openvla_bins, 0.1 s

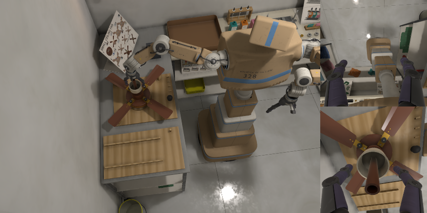R -176 -156 1807, 4 45 89, 99 11 -10, 100, tips 0 -60 146, 0 57 147. L 701 18 1505, 7 45 89, -99 13 1, 126, tips 0 75 146, 0 -74 147. Base. Camera 1754, -7 -45 -89

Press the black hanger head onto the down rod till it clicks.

137 113 134 129 129 131 205 128 128 128 128 128 128 128 129 128 128 128 128 255 128 128 128 128 128 128 128 128 128
